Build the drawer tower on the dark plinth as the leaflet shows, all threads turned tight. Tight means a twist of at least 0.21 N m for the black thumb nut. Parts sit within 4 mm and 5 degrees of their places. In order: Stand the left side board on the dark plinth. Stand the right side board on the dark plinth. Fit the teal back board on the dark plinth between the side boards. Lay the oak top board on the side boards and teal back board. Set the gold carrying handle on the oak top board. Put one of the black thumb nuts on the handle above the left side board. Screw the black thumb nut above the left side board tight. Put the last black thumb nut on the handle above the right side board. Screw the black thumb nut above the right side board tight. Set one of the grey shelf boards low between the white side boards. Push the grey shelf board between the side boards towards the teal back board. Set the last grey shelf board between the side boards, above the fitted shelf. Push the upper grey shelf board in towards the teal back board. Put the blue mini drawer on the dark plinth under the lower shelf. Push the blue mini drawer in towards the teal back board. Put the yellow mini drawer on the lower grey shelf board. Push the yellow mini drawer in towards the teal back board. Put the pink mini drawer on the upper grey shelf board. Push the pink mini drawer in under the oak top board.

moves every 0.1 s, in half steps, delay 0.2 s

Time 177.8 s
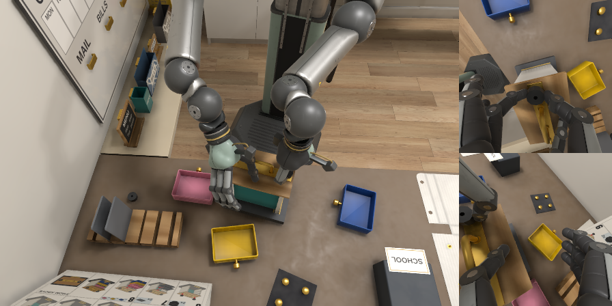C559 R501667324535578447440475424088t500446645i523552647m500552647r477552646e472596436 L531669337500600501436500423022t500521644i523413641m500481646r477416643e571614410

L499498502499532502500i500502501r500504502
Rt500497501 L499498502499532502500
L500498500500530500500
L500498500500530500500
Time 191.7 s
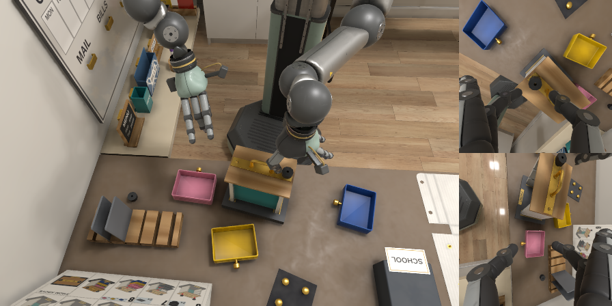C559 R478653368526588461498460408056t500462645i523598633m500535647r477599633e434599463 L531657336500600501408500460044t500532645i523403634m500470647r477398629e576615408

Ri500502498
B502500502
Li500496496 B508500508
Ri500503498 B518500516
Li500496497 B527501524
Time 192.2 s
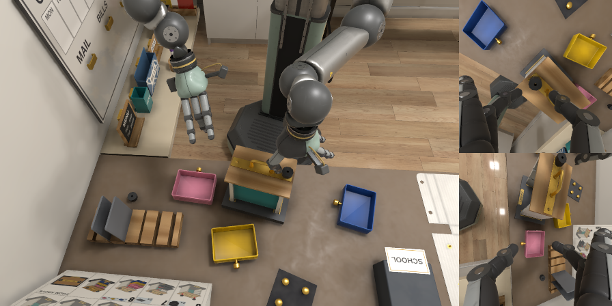C559 R478653368526588461498460408056t500462645i523597634m500535647r477599632e434599463 L531657336500600500408500460044t500532645i523401632m500470647r477398629e576615408

Ri500504497 Li500497498 B535501531
Ri500505496 Li500497497 B540501536
B544502540
Li500498498 B546502542
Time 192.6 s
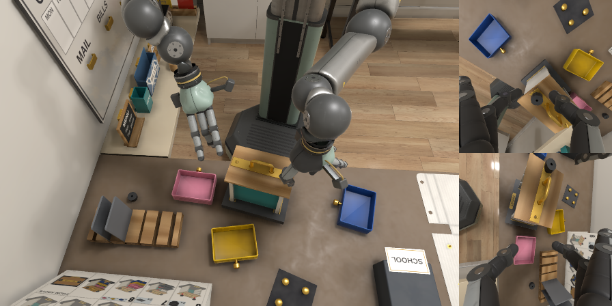C559 R485653349529588463505460408056t500462645i523600632m500535647r477599633e433599437 L540657323500600501412501453044t500532645i523398630m500470647r477398629e580614396

B547502543
B544502541
B541502538
R503498503 B536501532
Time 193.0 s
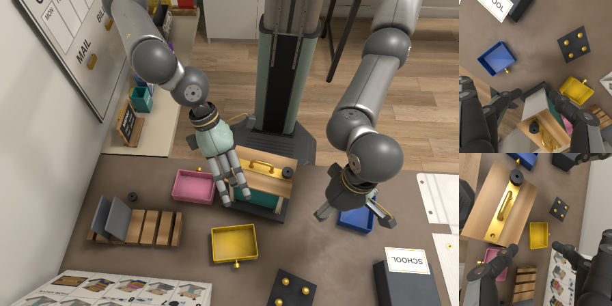C559 R499653323534588468517460410056t500462645i523603629m500535647r477599633e436599403 L557657303500600500419500442044t500532645i523399631m500470647r477398629e588615381

B529501526
B521501519
B512500512
hold
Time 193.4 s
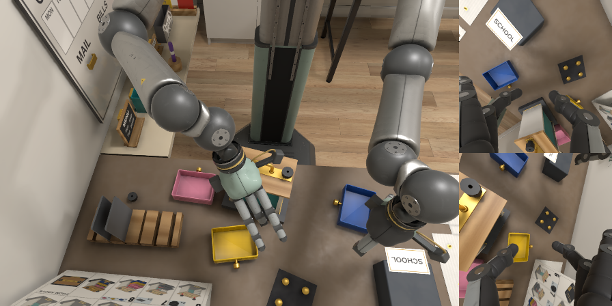C559 R512653304536589471526461412056t500462645i523603629m500535647r477599633e441599381 L571658290500600501424501435044t500532645i523399631m500470647r477398629e594615372

hold
hold
hold
hold
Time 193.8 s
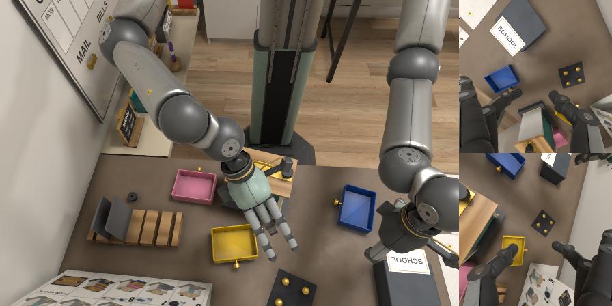C559 R513653303537588471527460412056t500462645i523603629m500535647r477599633e441599379 L573657289500600500425500434044t500532645i523399631m500470647r477398629e594615372

R491506501498490506500e494486493 L502498501497510503500
R479510509496480511500e483474493 L502492507492520503500
R458514518494474515500e476476501 L499486513490526505500
R442524527495470517500 L495480517489530506500
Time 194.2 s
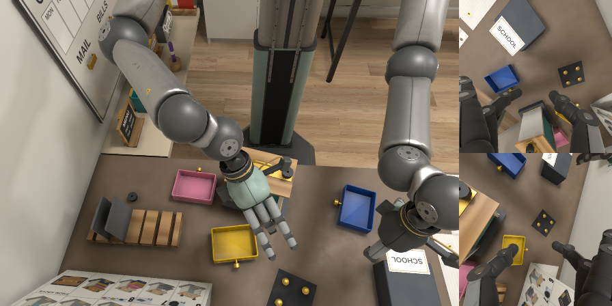C559 R512654303536589472532460414056t500462645i523603629m500535647r477599633e439596379 L573657289499600499422498437044t500532645i523399631m500470647r477398629e594616373

R430530530495468517500 L492482520488532504500
R420532533496468516500 L487482521488534504500
R415532535496466516500 L484484524488534504500
R412534538498466516500 L481484527486534503500
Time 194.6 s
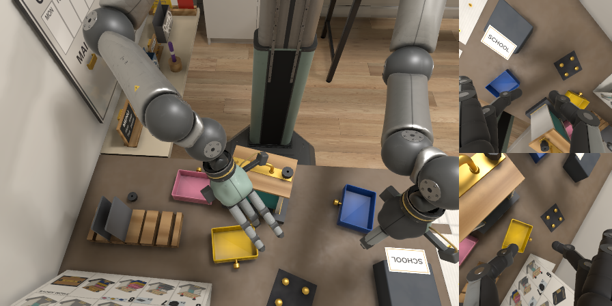C559 R498660308530592476556463426056t500462645i523603629m500535647r477599633e431594384 L571653292495599491410491458044t500532645i523399631m500470647r477398629e596621379

R411534540498466516500 L479486531486532503500
R411532540498466516500 L479488532486532503500
R411532540499466514500 L475490535485532500500
R410532538499466514500 L473492537485532500500
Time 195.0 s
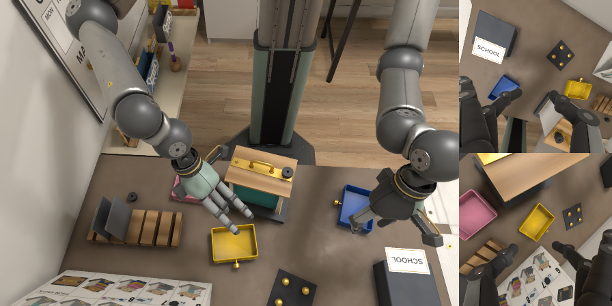C559 R478668316524595481577469444056t500462645i523603629m500535647r477599633e421591392 L566650298489598483402486483044t500532645i523399631m500470647r477398629e595627387

R410532538500466515500 L471496540485532500500
R412532538500466515500 L471500542485532500500
R413532536501464513500 L470502544484532498500
R413534535501464513500 L468504548484532498500
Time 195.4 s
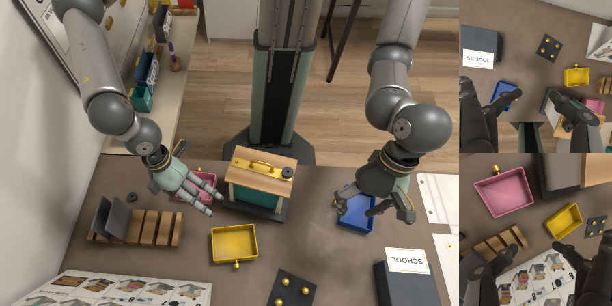C559 R458675324518597486592478466056t500462645i523603629m500535647r477599633e414588400 L560649306484595475401486509044t500532645i523399631m500470647r477398629e594632397

R416536533501464513500 L468510550482532497500
R421534531502464512500 L468514550482530497500
R423536528502464512500 L469518552483530495500
R427538523504464512500 L468522554483530495500
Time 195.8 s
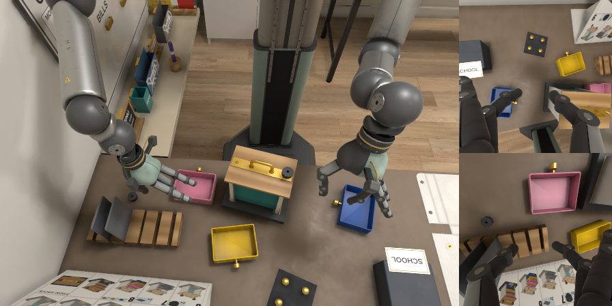C559 R439683332512599491599488493056t500462645i523603629m500535647r477599633e411586404 L552651315479592467406491534044t500532645i523399631m500470647r477398629e594637411

R434540519505464510500 L470526555481530495500
R443540514505466510500 L472530555481530495500
R453538510503470510500 L472534554481528495500
R467534506503474508500 L476536551481526495500
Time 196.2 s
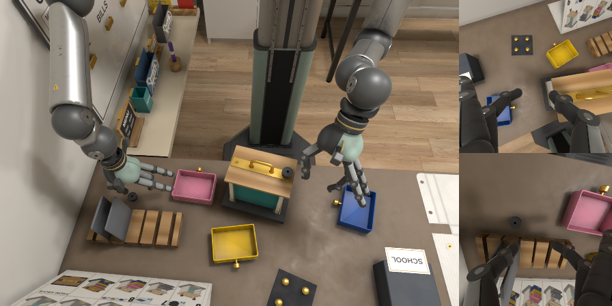C559 R423693336506600497598495520056t500462645i523603629m500535647r477599633e412587403 L545656327474588459417501556044t500532645i523399631m500470647r477398629e595640427

R481528505503478508500 L482536545483524493500
R493520502502484505500 L486532535485520494500
R497510501501492503500 L493526523487516495500
L497520512491512496500
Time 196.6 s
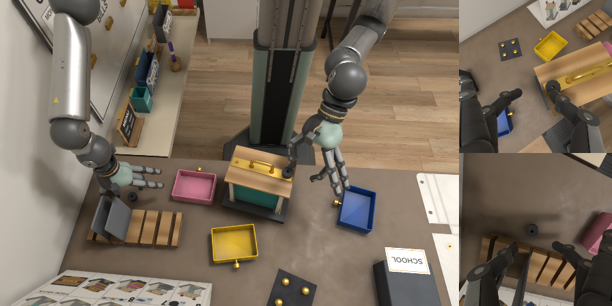C559 R416700337501600500593500537056t500462645i523603629m500535647r477599633e415589400 L539664337470583453429514569044t500532645i523399631m500470647r477398629e597639442

L500508504
L501500503497502501500
hold
hold
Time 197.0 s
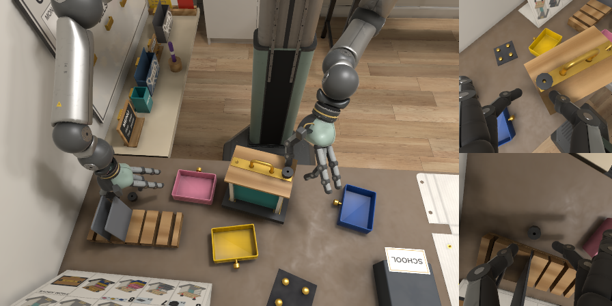C559 R415701337500600500592500539056t500462645i523603629m500535647r477599633e415589399 L538667339469581451435519573044t500532645i523399631m500470647r477398629e596639446

hold
hold
L503500503
hold
hold
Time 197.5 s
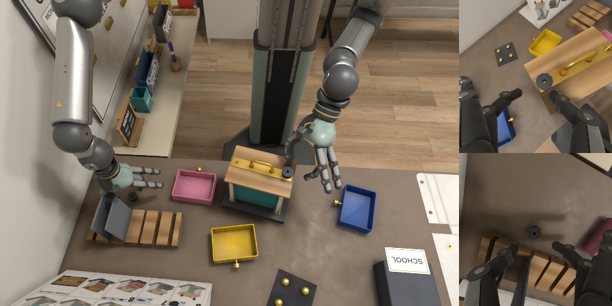C559 R415701337500600500592500539056t500462645i523603629m500535647r477599633e415589399 L538667339468581450435520573044t500532645i523399631m500470647r477398629e596639447

hold
hold
hold
L504498500
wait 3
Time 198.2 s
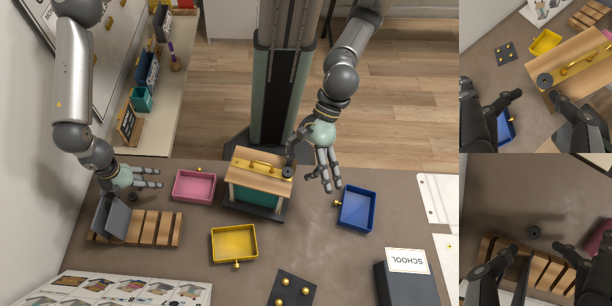C559 R415701337500600500592500539056t500462645i523603629m500535647r477599633e415589399 L539667338468581450435520573044t500532645i523399631m500470647r477398629e595639447

R498514506t500503500m500496500
R494532510500498500500t500507500m500493500
R494542510t500510500m500490500
R497542507t500512500m500489500
R499534504t500512500m500488500
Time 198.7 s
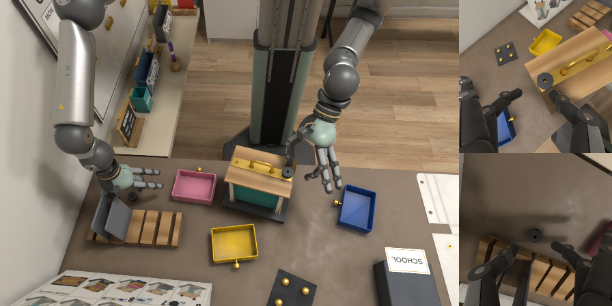C559 R414706338500600500592500540048t500465645i523603629m500531647r477599633e417592398 L539667339468581450435520573044t500532645i523399631m500470647r477398629e595639447

R501524503497500501500t500511500m500494500
R501512503t500506500m500494500
Rt500504499m500493498r500504497
Rt500512495i500497503m500478491r500501499
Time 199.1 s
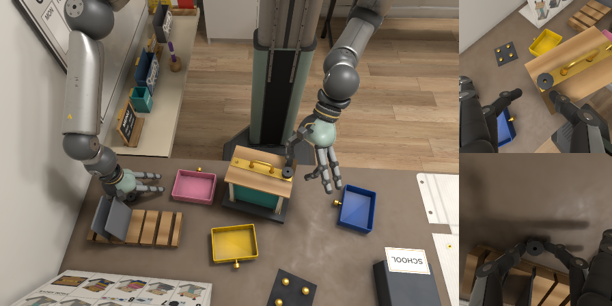C559 R414713339500600500592500540026t500477645i523603629m500521647r477599633e420595397 L539667338468581450435520573044t500532645i523399631m500470647r477398629e595639447

Rt500520491i500494505m500467483r500497502 L501500503
Rt500520491i500494505r500494505
Rt500521491i500494505m500468484r500494505
Rt500521491i500494505m500466483r500494505
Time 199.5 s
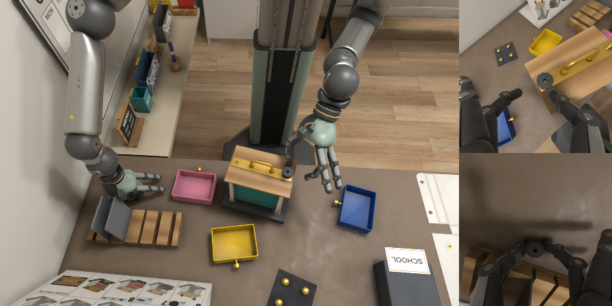C559 R414714339500600499592500540022t500479645i523599632m500519646r477598633e420596397 L538667339468581450435520573044t500532645i523399631m500470647r477398629e595639447

Rt500522491i500494505m500465482r500494504
Ri500494504r500495503
hold
Ri500497502r500495503
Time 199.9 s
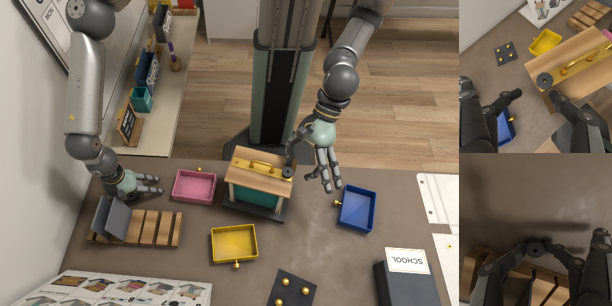C559 R414714339500600499592500540022t500479644i523592638m500519646r477591639e420595397 L538667339468581450435520573044t500532645i523399631m500470647r477398629e595639448

Ri500496503r500494503
R504494501
R504476501i500499501r500495502
R503456503500498500500i500502499r500495502
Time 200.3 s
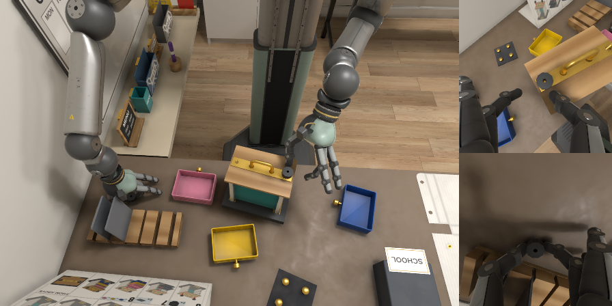C559 R414713339500600499592500540022t500479644i523587641m500519646r477584642e420595397 L538667339468581450435520573044t500532645i523399631m500470647r477398629e595639448

R508448507500490500500
R519448512500478500500
R538450513500470500500
R556454516500466500500
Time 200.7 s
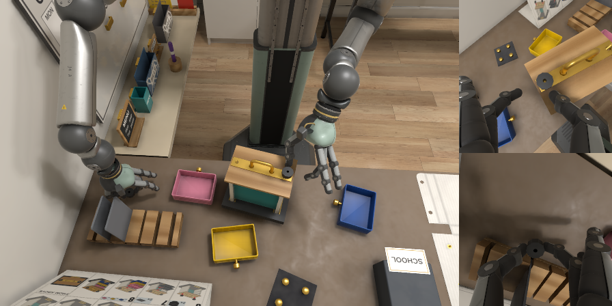C559 R415704340500600499588501548022t500479644i523588640m500519646r477579644e414590401 L538667339468581450435520573044t500532645i523399631m500470647r477398629e595639448

R569456516502462501500
R577456513502462501500
R584452510501462498500
R590450507501462498500
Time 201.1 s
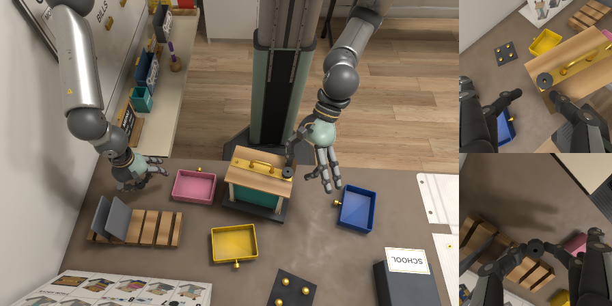C559 R429694342499600499572501570022t500479644i523589640m500519646r477579644e411585404 L538667339468581450435520573044t500532645i523399631m500470647r477398629e595639448

R590450505502462501500
R594448503502462501500
R597448500501462498500e518490460
R596448497501462498500e522476449
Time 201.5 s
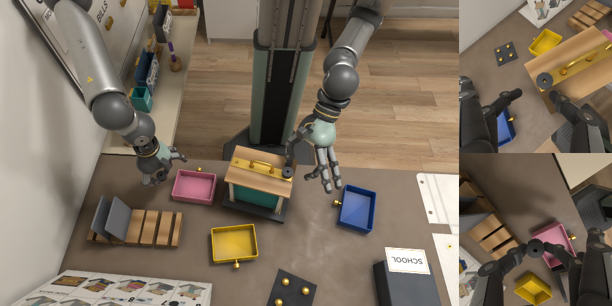C559 R449683343499600500548500588022t500479644i523589640m500519646r477579644e412584400 L538667339468581450435520573044t500532645i523399631m500470647r477398629e595639447

R593448498500462500500e526462439
R591450499500464500500e533454433
R588454500500464500500e537448433
R587458502500462500500e543444433
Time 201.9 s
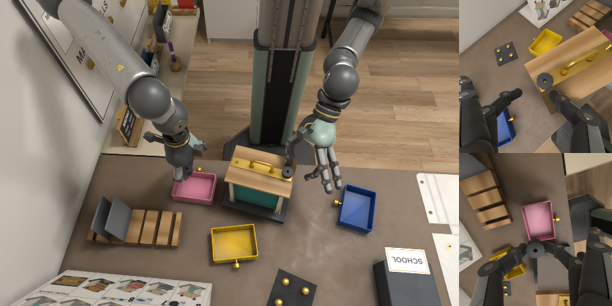C559 R469672343500600499521501598022t500479644i523589640m500519646r477579644e418576387 L538667339468581450435520573044t500532645i523399631m500470647r477398629e596639447

R580464504502462501500e548448437
R574470503502462501500e550454444
R568476507500462500500e549460453
R558484510501464498500e542476465
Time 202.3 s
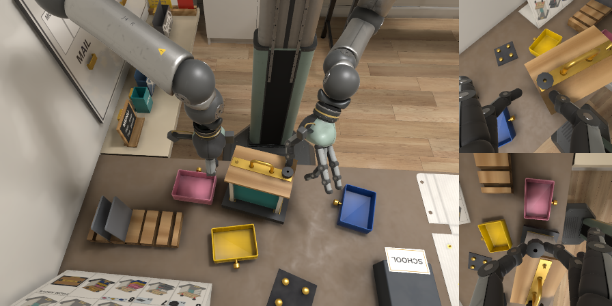C559 R487665343500600500492500600022t500479644i523589640m500519646r477579644e428565374 L539667339468581450435520573044t500532645i523399631m500470647r477398629e596639447

R545494511501468498500
R530500512500472500500
R518502509500478500500
R510502506500484500500
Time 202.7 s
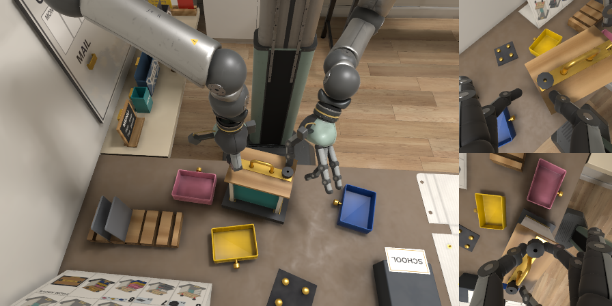C559 R497663345500600500467500595022t500479644i523589640m500519646r477579644e435562368 L539667339468581450435520573044t500532645i523399631m500470647r477398629e596639447

R505500504500490500500
hold
R501498503
hold
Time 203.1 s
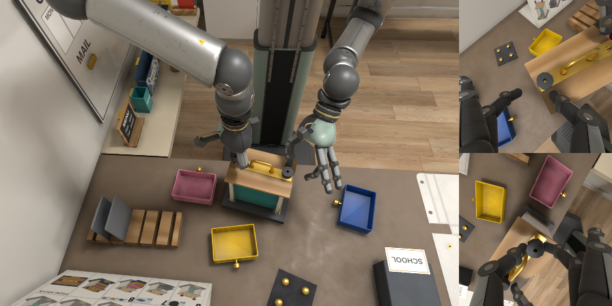C559 R498663346500600500460500592022t500479644i523589640m500519646r477579644e436562368 L539667339468581450435520573044t500532645i523399631m500470647r477398629e596639447

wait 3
L503502503
L505506504
L504510506
L502512505
L503516503
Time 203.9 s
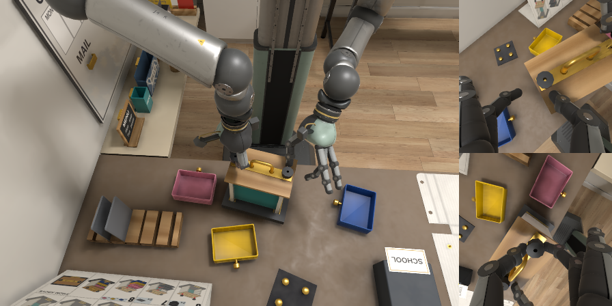C559 R498663346500600500460500592022t500479644i523589640m500519646r477579644e436562368 L539668339468581450435520573044t500532645i523399631m500470647r477398629e595638449

L504518501
L504520501
L504520501t500504501
L504520501501500496500
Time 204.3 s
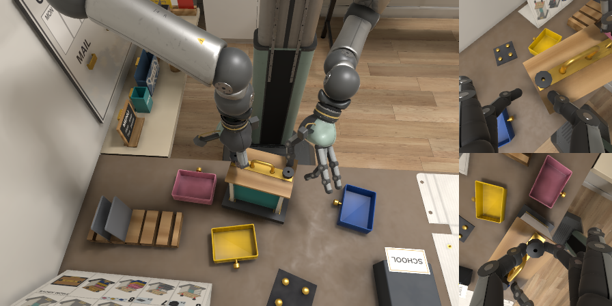C559 R498663346500600500460500592022t500479644i523589640m500519646r477579644e436562368 L539668339467580450435519573041t500529644i523399631m500470647r477398629e593638450

Lt500506502
L506520500
Lt500507502
Lt500508502
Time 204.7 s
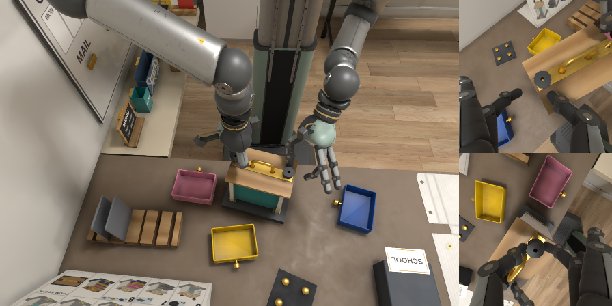C559 R498663346500600500460500592022t500479644i523589640m500519646r477579644e436562368 L539669339467580451435518574040t500528644i523399631m500470647r477398629e592638450

hold
Lt500509503
R502500501
R505504504500502500500 Lt500509503
R507508505
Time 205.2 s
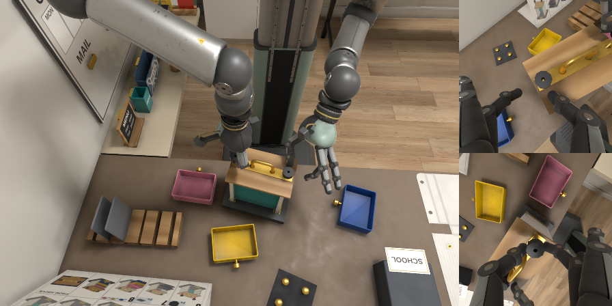C559 R498663346500600500460500592022t500479644i523589640m500519646r477579644e436562368 L539669339467580451435518573042t500530644i523399631m500470647r477398629e591638450

R507508505
R504510501501502503500 L503524503t500508502
R502510501 Lt500509502
R502510501500500500500 L503522503
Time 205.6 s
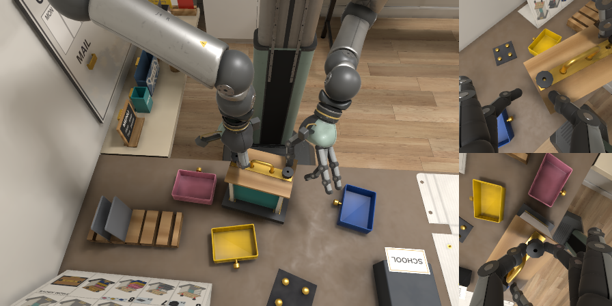C559 R499665347500600500461500592022t500479644i523589640m500519646r477579644e437564367 L539668339467580450435518573043t500531645i523399631m500470647r477398629e591638450

R502510501
R500498500
hold
Lt500510502
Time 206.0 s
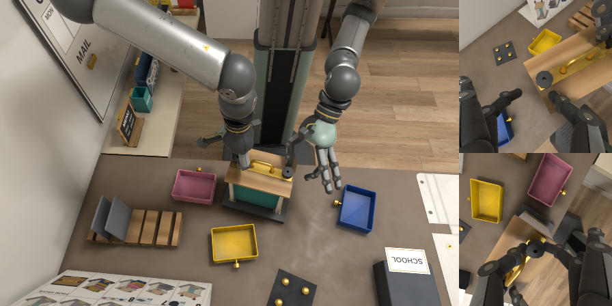C559 R499667347500600500461500592022t500479644i523589640m500519646r477579644e437564367 L539668339467580450434518573043t500531645i523399630m500470647r477398629e591638450

hold
hold
hold
R504500501 Lt500510502
R506500502
